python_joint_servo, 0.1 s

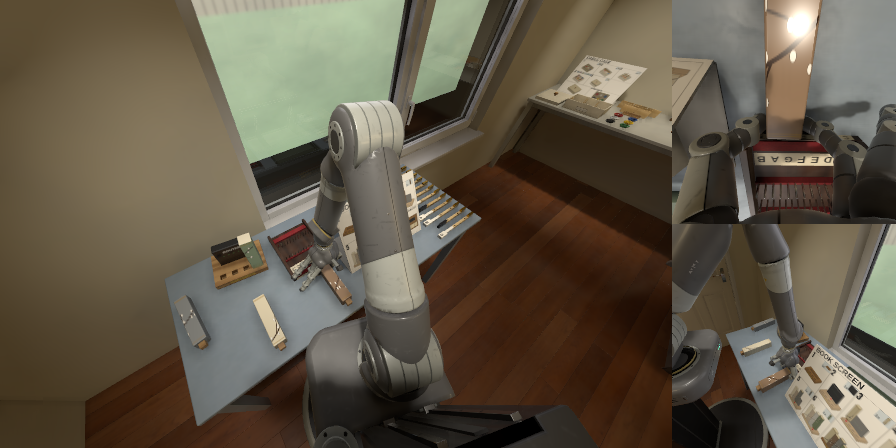R joints -1 37 9 129 -21 16 -90, 453 72 33, 0 3 -100, -34 94 2, 41, tips 0 -33 176, 30 122 159, 0 31 178, -30 126 156. Torso joints 770. Base. Camera 13 137 873, 61 -16 -78, -25 -97 0
arm.servo_j([-0.015, 0.653, 0.158, 2.251, -0.359, 0.286, -1.574])
arm.gripper.move(0.041)
arm.move_thumb(0.000, -0.033, 0.176)
arm.move_index(0.030, 0.122, 0.159)
arm.move_middle(0.000, 0.031, 0.178)
arm.move_ring(-0.030, 0.126, 0.156)
torso.move(0.770)
base.move(0.000, 0.000, 0.000)

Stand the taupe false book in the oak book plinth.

arm.servo_j([-0.061, 0.625, 0.130, 2.255, -0.369, 0.318, -1.550])
arm.gripper.move(0.025)
arm.move_thumb(0.000, -0.021, 0.172)
arm.move_index(0.030, 0.114, 0.165)
arm.move_middle(0.000, 0.012, 0.172)
arm.move_ring(-0.030, 0.115, 0.165)
